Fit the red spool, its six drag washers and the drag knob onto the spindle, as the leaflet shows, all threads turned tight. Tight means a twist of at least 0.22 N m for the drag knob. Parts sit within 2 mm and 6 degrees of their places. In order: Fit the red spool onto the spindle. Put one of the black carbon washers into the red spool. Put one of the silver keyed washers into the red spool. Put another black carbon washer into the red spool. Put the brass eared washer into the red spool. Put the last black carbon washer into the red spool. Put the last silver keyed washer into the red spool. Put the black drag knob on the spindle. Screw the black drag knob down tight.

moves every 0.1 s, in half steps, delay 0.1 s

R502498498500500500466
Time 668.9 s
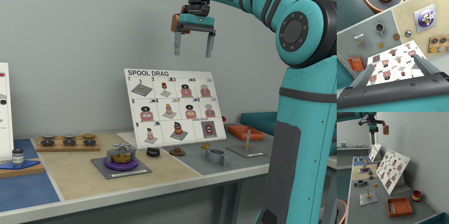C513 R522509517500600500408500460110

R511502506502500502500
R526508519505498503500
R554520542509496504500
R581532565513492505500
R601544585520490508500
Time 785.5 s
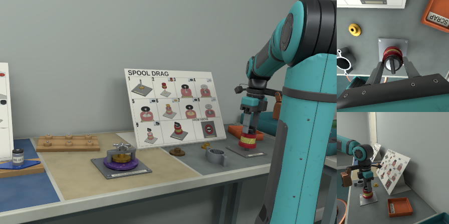C513 R583574527499600500561501579053

R500496498502354500500
R498496498500354500500
R498496498500354500500
R500498498500354500500
R499498496502354500500
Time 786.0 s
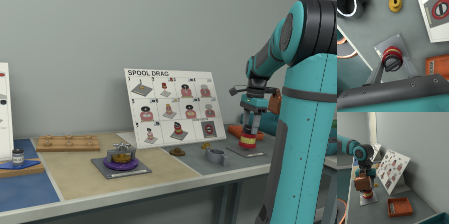C513 R583574528500600499462501592053

R499498496502354500500
R499498496502354502500
R500498498500354502500
R500498498500354500500
R500496498500354500500
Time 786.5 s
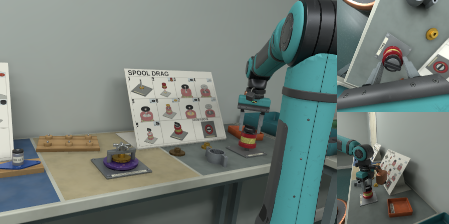C513 R583574527500600500401500513053

R500496498500352500500
R500496498500352502500
R500498498500354502500
R500498498500354502500
R500498498500354500500
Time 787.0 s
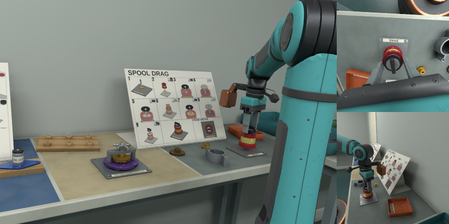C513 R583574527500600500439500420053

R500498498500354500500
R500498498500354500500
R500498498500354500500
R500498498500354500500
R500496498500354500500
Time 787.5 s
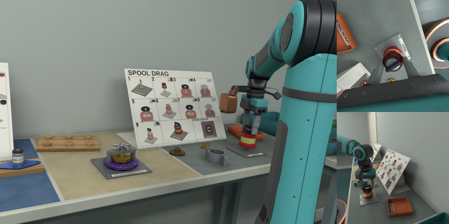C513 R583574527500600500548500412053

R500496498500354500500
R500496498500382500500
R500498498500428500500
hold
hold
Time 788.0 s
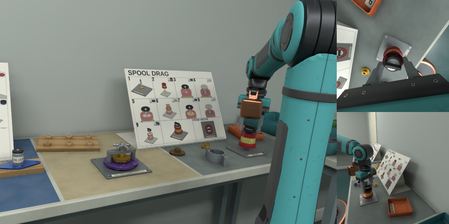C513 R583574528500600500594500465053

hold
hold
R498498498500500500460
R498498498500500500460
R500498498500500500460
R500498498500500500490
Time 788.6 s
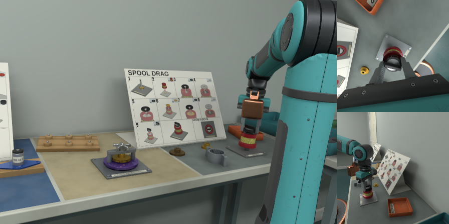C513 R583574528500600500594500467043

R500498498500510500490
R500498498500550500490
R500498498500596500500
R500498498500628500500
R500498498500640500500
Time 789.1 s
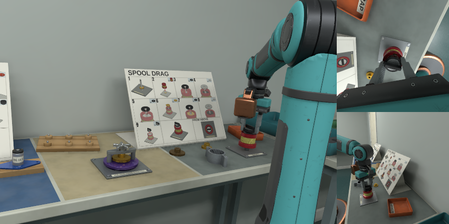C513 R583574528500600500579500439043

R500498498500644500500
R498498498500646500500
R498498498500646500500
R498498498500646500500
R498498498500646500500
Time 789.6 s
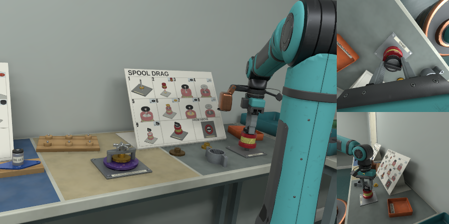C513 R583574527500600500488500401043

R498498498500648500500
R498498498500648500500
R498498498500646500500
R498498500500646500500
R498498500500646500500
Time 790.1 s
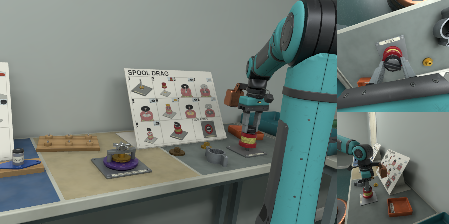C513 R583574527500600500408500461043

R500498500500646500500
R500498500500646500500
R500498500500646500500
R500498500500646500500
R500498500500646500500
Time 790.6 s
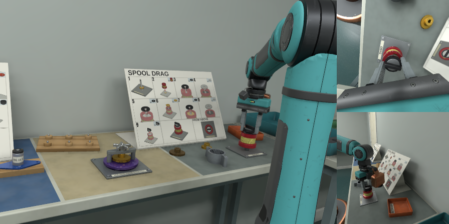C513 R583574527500600500420500560043

R500498500500646500500
R500498500500646500500
R500498500500648500500
R500498500500648500500
R500498498500646500500
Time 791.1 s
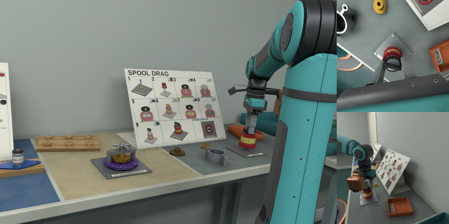C513 R583574527499600500512500599043

R502498498500646500500
R502498498500646500500
R502498498500646500500
R500498498500636500500
R500498498500596500500
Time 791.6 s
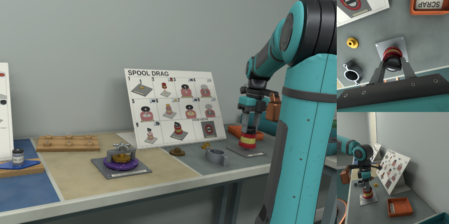C513 R583574528500600501592500540043

hold
hold
hold
hold
R500496498500500500511
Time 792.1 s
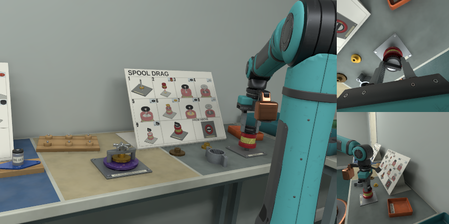C513 R583574528500600501600500509043

hold
hold
R499498496500472500500
R499498496500426500500
R499498496500386500500
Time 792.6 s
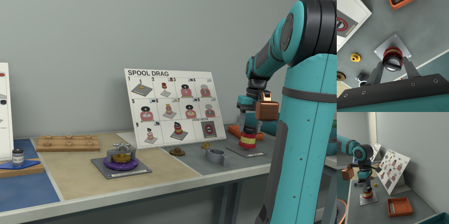C513 R583574528500600500599500516054

R500498498500364500500
R500498498500356500500
R500498498500354500500
R500496498502354500500
R500496498502354500500
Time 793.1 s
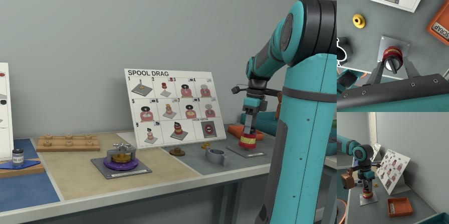C513 R583574528499600500543501590054

R499496496502354500500
R499498496500354500500
R499498496500354500500
R500498498502354500500
R500498498502354500500
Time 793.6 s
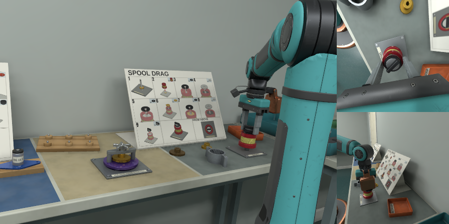C513 R583574527500600499443501582054

R500496498502354500500
R500498498500354500500
R500498498500354500500
R500498498500354502500
R500496498500354502500
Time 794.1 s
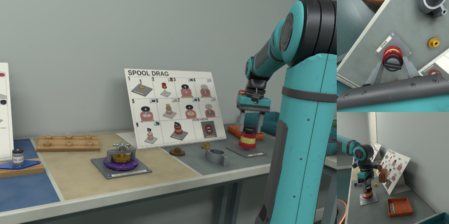C513 R583574528501600500400500492054

R500496498500354502500
R500498498500354500500
R500498498500354500500
R500498498500354500500
R500496498500354500500
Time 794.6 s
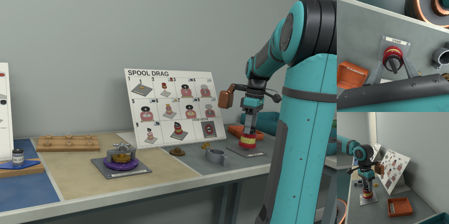C513 R583574528500600500457500410054

R500498498500354500500
R498498498500354500500
R498498498500354500500
R500498498500354500500
R500496498500354500500
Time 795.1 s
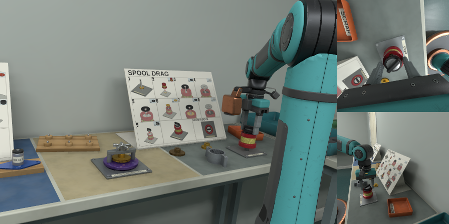C513 R583574528500600500557500418054

R500498498500382500500
R500498498500428500500
hold
hold
hold
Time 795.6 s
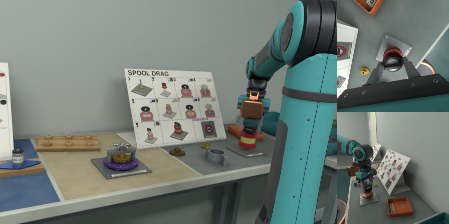C513 R583574528500600500594500467054

hold
R497496496500500500460
R497496496500500500460
R500496498500500500460
R500496498500500500490
R500496498500510500490
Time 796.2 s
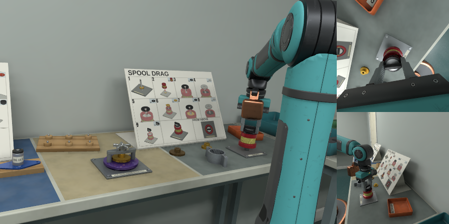C513 R583574528500600500594500467043

R500496498500548500490
R500496498500590500500
R500496498500622500500
R500496498500634500500
R500496498500638500500
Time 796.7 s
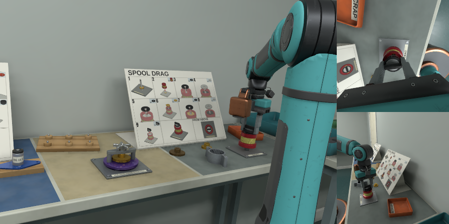C513 R583574528500600500567500426042

R498496498500638500500
R498496498500640500500
R498496498500640500500
R498496498500640500500
R498496498500640500500
